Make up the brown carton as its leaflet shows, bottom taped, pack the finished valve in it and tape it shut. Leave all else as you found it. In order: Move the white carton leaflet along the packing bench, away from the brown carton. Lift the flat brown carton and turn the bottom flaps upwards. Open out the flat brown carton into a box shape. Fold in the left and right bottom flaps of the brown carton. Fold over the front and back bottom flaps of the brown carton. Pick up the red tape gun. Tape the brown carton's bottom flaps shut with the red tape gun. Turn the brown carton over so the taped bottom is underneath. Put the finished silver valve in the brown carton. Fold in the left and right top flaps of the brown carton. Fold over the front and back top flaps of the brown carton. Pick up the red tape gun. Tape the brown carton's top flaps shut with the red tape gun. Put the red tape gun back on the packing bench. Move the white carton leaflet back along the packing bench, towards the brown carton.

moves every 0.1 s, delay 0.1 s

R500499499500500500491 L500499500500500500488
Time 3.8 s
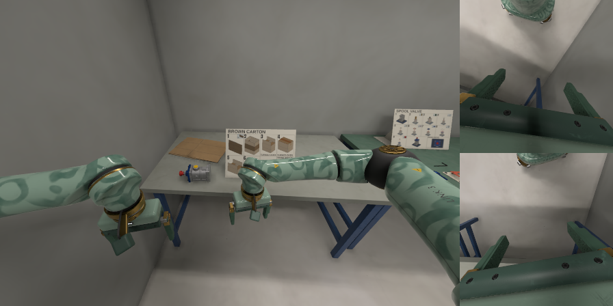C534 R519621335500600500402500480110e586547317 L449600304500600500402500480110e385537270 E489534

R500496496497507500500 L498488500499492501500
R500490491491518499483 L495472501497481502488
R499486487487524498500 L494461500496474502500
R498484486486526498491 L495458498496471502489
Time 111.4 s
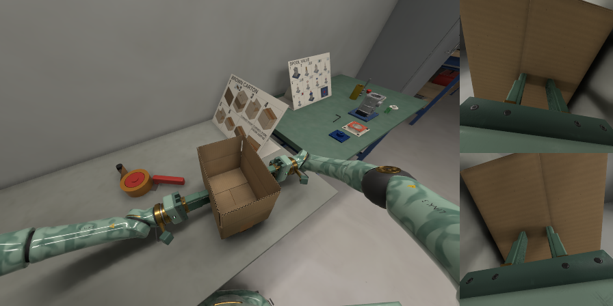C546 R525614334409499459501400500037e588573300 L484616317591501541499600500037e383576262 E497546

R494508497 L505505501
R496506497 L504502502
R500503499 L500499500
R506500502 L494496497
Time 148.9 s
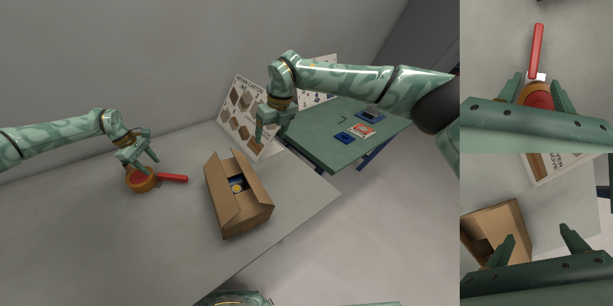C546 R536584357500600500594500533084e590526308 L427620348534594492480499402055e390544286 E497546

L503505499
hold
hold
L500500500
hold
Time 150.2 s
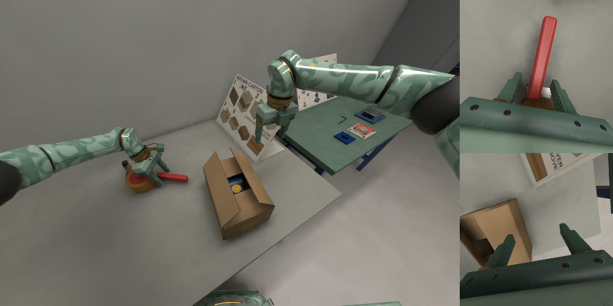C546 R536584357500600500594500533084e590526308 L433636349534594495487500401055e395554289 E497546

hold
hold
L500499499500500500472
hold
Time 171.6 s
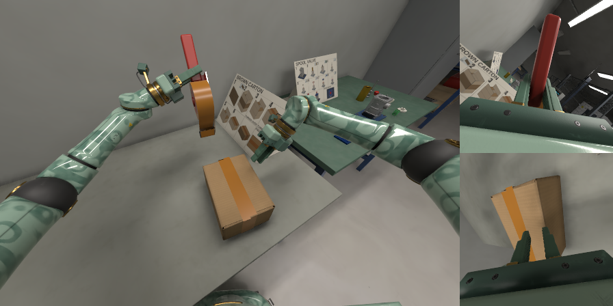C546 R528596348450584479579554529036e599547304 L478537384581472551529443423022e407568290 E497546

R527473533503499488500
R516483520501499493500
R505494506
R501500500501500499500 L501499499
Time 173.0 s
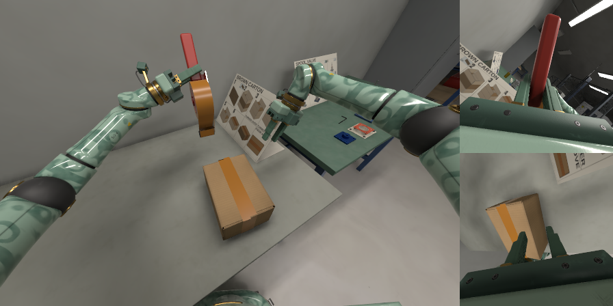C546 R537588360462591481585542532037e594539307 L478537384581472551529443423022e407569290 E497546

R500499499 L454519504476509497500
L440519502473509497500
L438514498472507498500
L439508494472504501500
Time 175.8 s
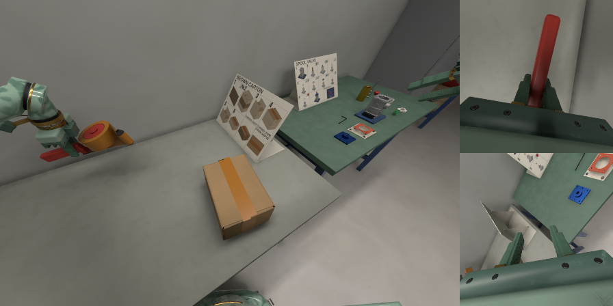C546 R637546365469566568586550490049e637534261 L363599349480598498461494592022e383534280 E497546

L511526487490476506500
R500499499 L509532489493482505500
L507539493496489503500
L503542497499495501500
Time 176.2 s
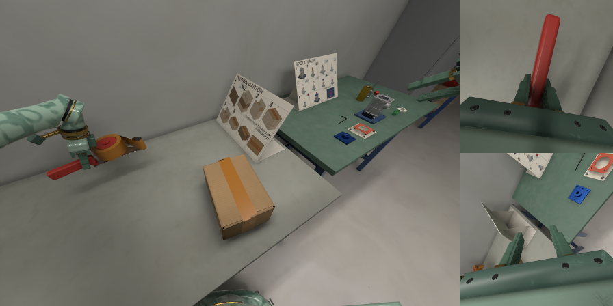C546 R637546365469566568586550490049e637534261 L367613343475594477434501575022e391542288 E497546

L501542500
L501537501
L500531501
L500522501
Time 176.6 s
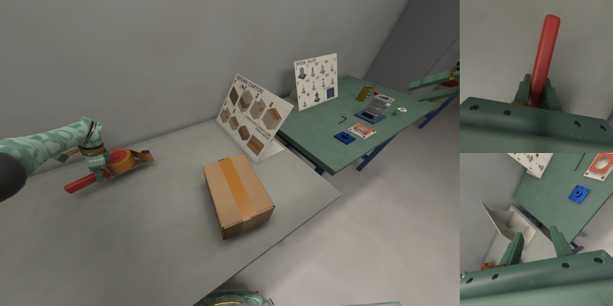C546 R637546365469566568586550490049e637534261 L368631343475593475432502573022e400555292 E497546

L500513501
L499505501
L499503500502500500515
L500502500501500500509
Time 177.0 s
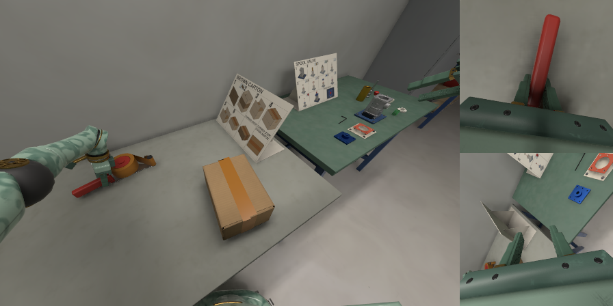C546 R637546365469566568586550490049e637534261 L368637343475594476432500573022e402558292 E497546

hold
hold
L500499499500500500524
L501497500
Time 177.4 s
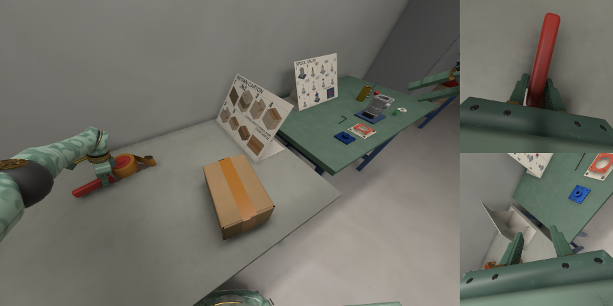C546 R637546365469566568586550490049e637534261 L368637343475594477432500573036e402558292 E497546

L502493501
L505477505
L510460509
L513453510
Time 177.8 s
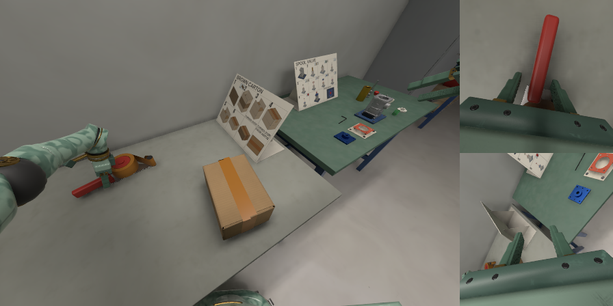C546 R637546365469566568586550490049e637534261 L369630345475594477432500573055e398551292 E497546

L512453509
L512452509
L511451505500500499500
L507457490502501497500e477466484
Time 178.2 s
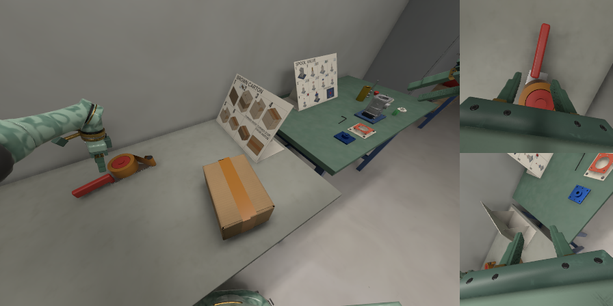C546 R637546365469566568586550490049e637534261 L375609350475594477432499573055e396538292 E497546

L502465473503501495500
L497472460504501494500
L496475454505502493500
L495476451506502492500
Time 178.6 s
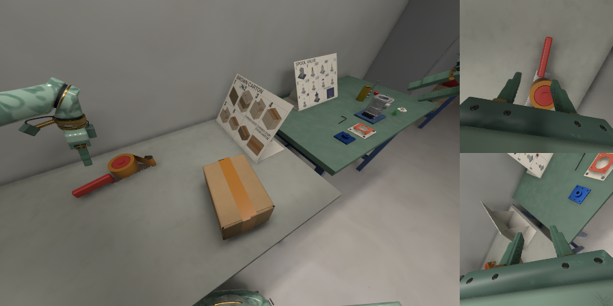C546 R637546365469566568586550490049e637534261 L376594337481597484434499575055e377527272 E497546

L495476450506502492500
L495476451505502492500
L496476451505502492500
L496476451505502492500
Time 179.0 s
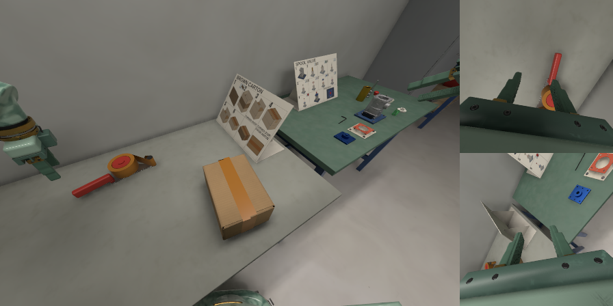C546 R637546365469566568586550490049e637534261 L374584316491599494436499577055e366529244 E497546

L495478455505502493500
L497486472503501495500
L499496490
hold
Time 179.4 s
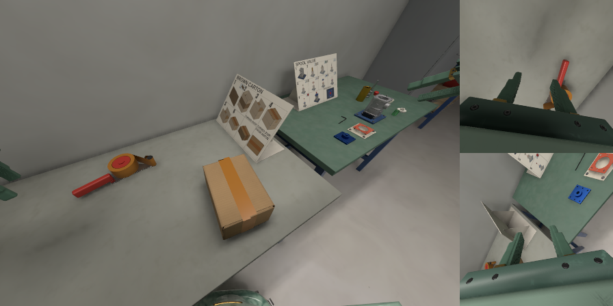C546 R637545365469566568586550490049e637534262 L373576301500600501438499578055e364535230 E497546

hold
hold
hold
B500499503
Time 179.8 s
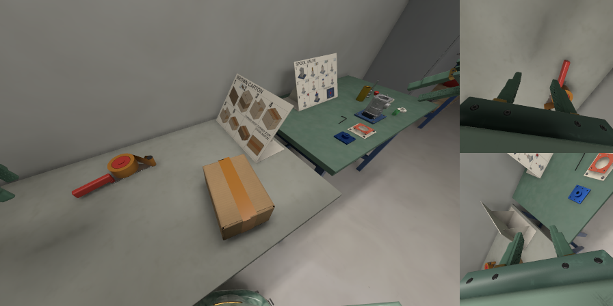C546 R637546365469566568586550490049e637534261 L373576301500600500438500578055e364535230 E497546

B501496511
B502491524
B502486537
B503482548
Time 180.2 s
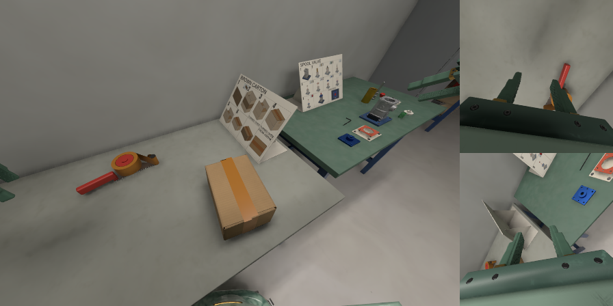C546 R637545365469566568586550490049e637534263 L373576301500600500438500578055e365535228 E497546

B504479557
B505477565
B506474571
B506473574
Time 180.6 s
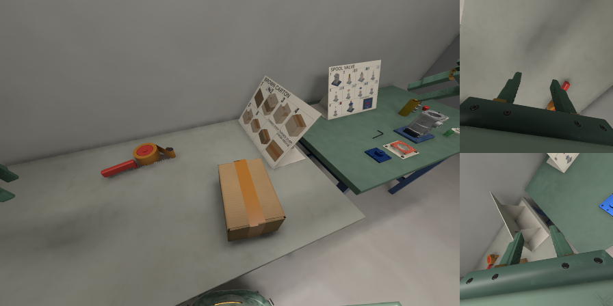C546 R637546365469566568586550490049e637534265 L372576301500600500438500578055e365535227 E497546

B506473575
B506473574
B506474571
B505476565
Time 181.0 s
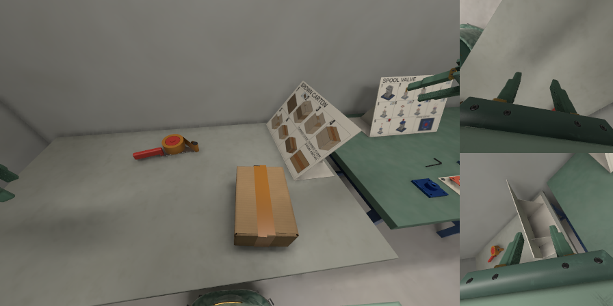C546 R637546365469566568586550490049e637534265 L372576301500600500438500578055e365535227 E497546

B504479556
B503483546
B502487535
B502492523
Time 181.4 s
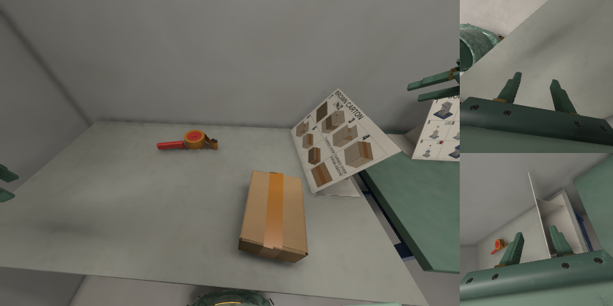C546 R637546365469566568586550490049e637534263 L372576301500600500438500578055e364535229 E497546

B501497510
hold
hold
L500499499
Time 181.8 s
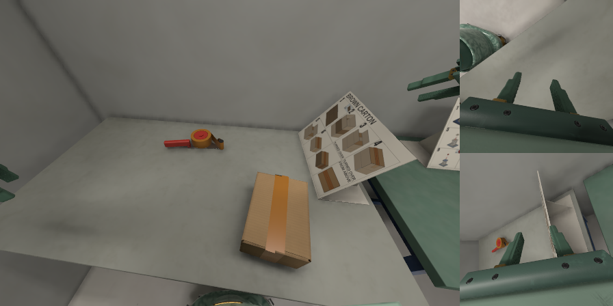C546 R637546365469566568586550490049e637534261 L373576301500600500438500578055e364535230 E497546

hold
hold
hold
R500516500
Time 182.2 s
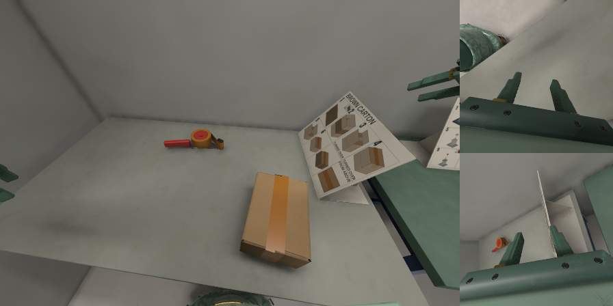C546 R637546365469566568586550490049e637534261 L372576301500600500438500578055e364535230 E497546

R500533501
R500539501
R499537502
R497529507
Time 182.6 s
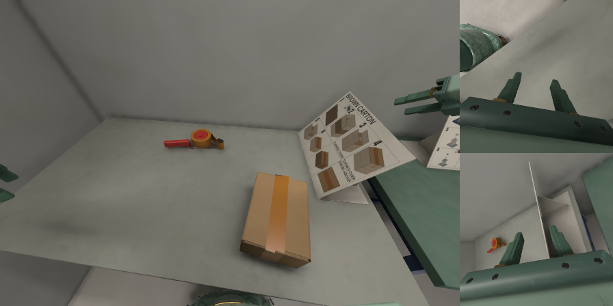C546 R636561366469566568586550490049e637537258 L372576301500600500438500578055e364535230 E497546

R495520512
R496511509
hold
R500500499
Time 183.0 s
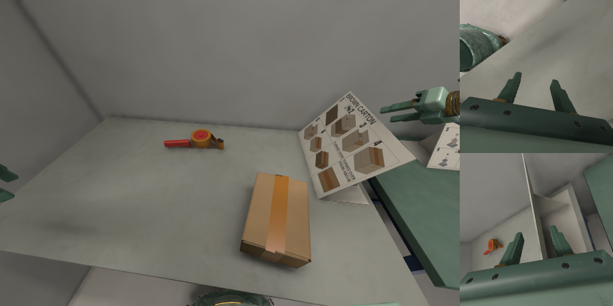C546 R635567369469566568586550490049e637539261 L372576301500600500438500578055e364535230 E497546

hold
hold
hold
R499499500
hold
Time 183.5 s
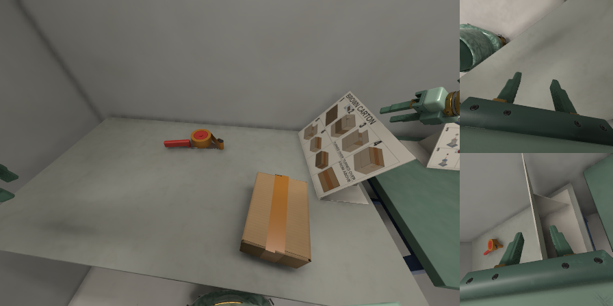C546 R635567369469566568586550490049e637539261 L372576301500600500438500578055e364535230 E497546

hold
R500500500
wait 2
R497506507
R494513514
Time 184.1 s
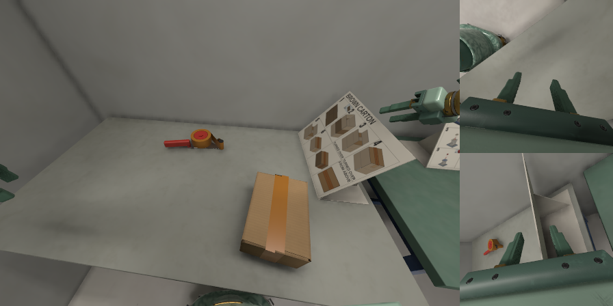C546 R635567370469566568586550490049e636539263 L372576301500600500438500578055e364535230 E497546

R493517517
R492517517500500500494
R492515515
R494512513
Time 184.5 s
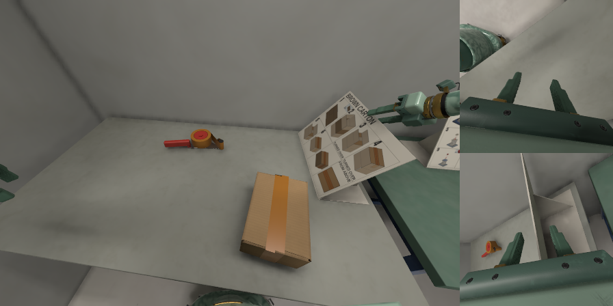C546 R631575377469566568586550490043e633542270 L372576301500600500438500578055e364535230 E497546

R497506507
hold
R500499499
R500500500500501499478
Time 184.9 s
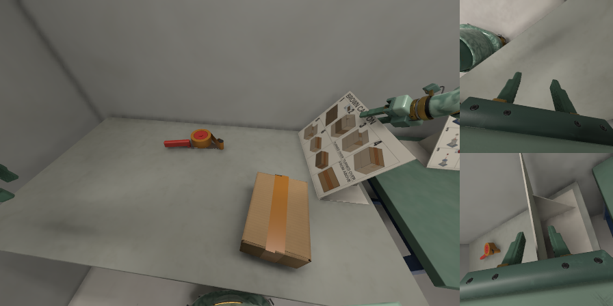C546 R630577380469566568586550490043e632543272 L372576301500600500438500578055e364535230 E497546

R500500500
hold
hold
R500499499501500501479
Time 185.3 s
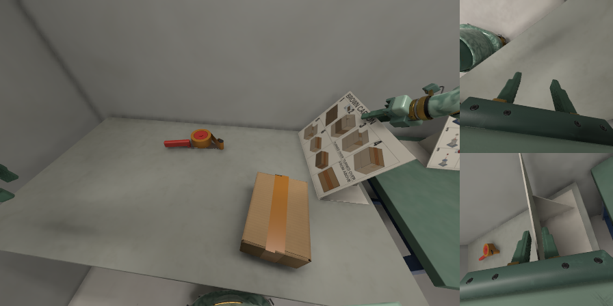C546 R630578380470567568586550489021e632543271 L372576301500600500438500578055e364535230 E497546

hold
R500500500500500500500
hold
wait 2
R500491500
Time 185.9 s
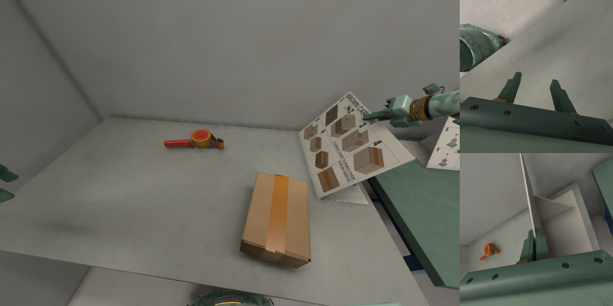C546 R630577380469566569586550490003e632543271 L372576301500600500438500578055e364535230 E497546

R500481500
R500465500
R500453500
R500448500
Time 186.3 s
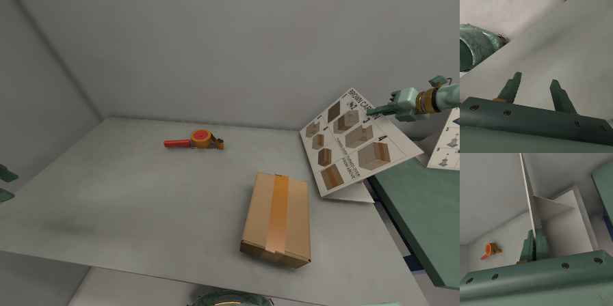C546 R630567380470567567586549489003e632539273 L372576301500600500438500578055e364535230 E497546

R499449501
R496453500
R490458498502499501500
R478468495502495501500
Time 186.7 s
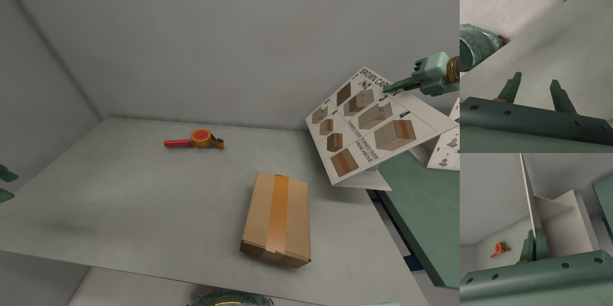C546 R629546379470567568586549489003e630532275 L372576301500600500438500578055e364535230 E497546

R465478492501491501500
R454488489501488501500
R447495487501486501500
R444499486500485501500e501500499
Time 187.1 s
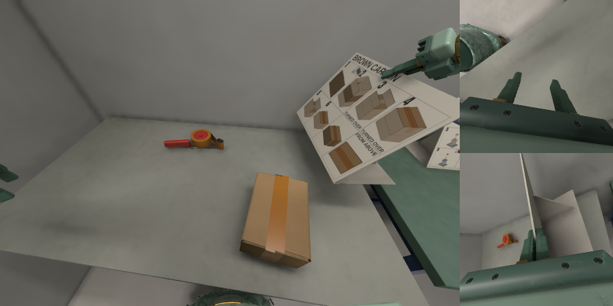C546 R612539376460566564587549503003e631532274 L372576301500600500438500578055e364535230 E497546

R443500485499485501500
R443499485500485501500
R442499485500485501500
R442499485500486500500
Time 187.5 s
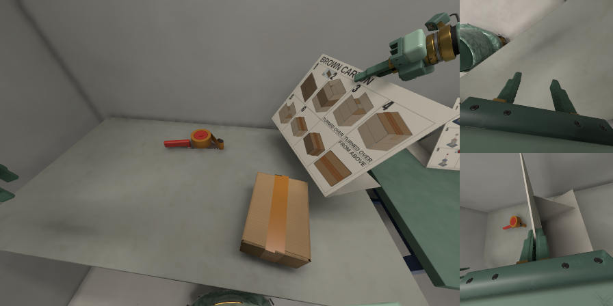C546 R588539369447566553584550522003e630532276 L372576301500600500438500578055e364535230 E497546

R443499485500486500500
R443498484500485501500
R444498484499485501500
R445499485499486501500
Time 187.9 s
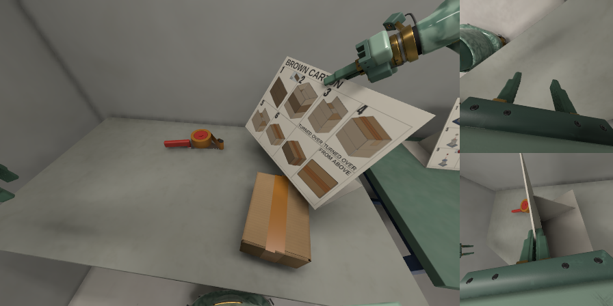C546 R562539363437566540578549539003e625533283 L372576301500600500438500578055e364535230 E497546

R445499485500486501500
R444499485500486501500e482497520
R445499484500486500500
R445499484500486500500
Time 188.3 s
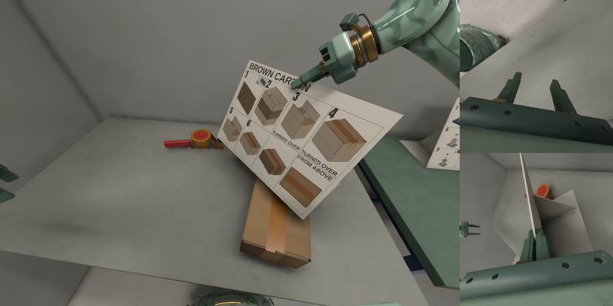C546 R538539356430566526567550555003e617532292 L372576301500600500438500578055e364535230 E497546

R445499485500486500500
R446498485499486501500
R446498484499486501500
R446499484500486501500
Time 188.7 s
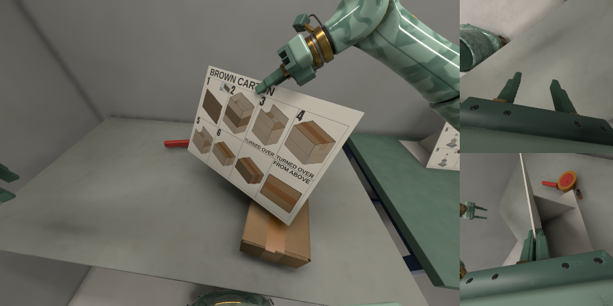C546 R514539350426567510554550568003e603531303 L372577301500600500438500578055e364535230 E497546

R446499484500486500500
R447498485500486500500
R447498485500487501500
R447499485500487501500
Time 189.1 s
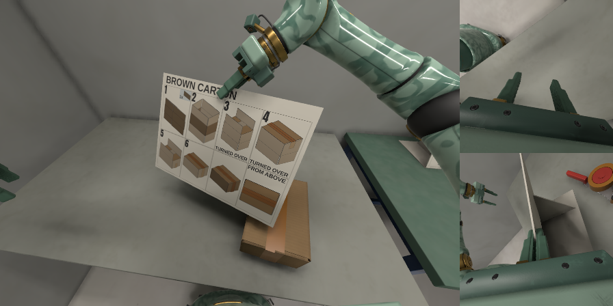C546 R490539343426567493538550578003e584530311 L372577301500600500438500578055e364535230 E497546

R447499484500486500500
R447498484500487500500
R447498485500487501500
R447499485500487501500
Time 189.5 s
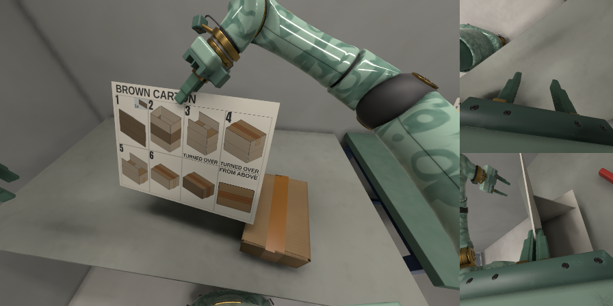C546 R466539336429567478520550584003e560527313 L372577301500600500438500578055e364535230 E497546

R451499486500488501500
R470498491500493501500
hold
hold
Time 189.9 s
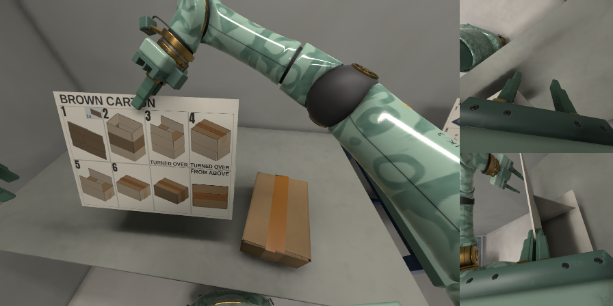C546 R449539331433566467507550586003e545524311 L373577301500600500438500578055e364535230 E497546

R503499501
R500502500
R499516499
R501531499
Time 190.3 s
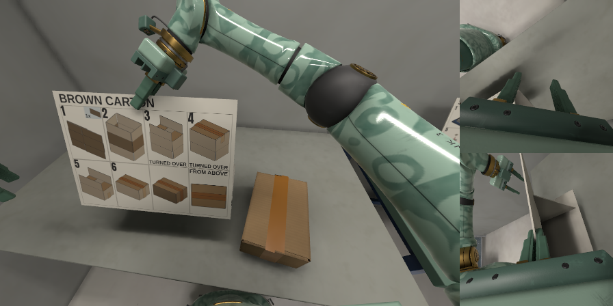C546 R449540332432566468507549587003e545526311 L373577301500600500438500578055e364535230 E497546

R502538500
R502539500498499499500
R501539498
R500538498
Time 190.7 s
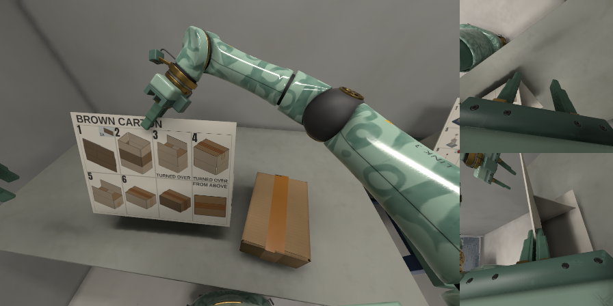C546 R449558332433566467507550586003e547537312 L372577301500600500438500578055e364535230 E497546

R501538499
R502536500
R501525499
R501515499
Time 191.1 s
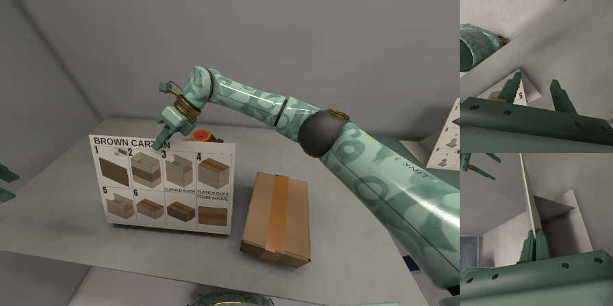C546 R449574332432566467507550586003e548546312 L372577301500600500438500578055e364535230 E497546

R501507499
R501504499501500500521
hold
hold
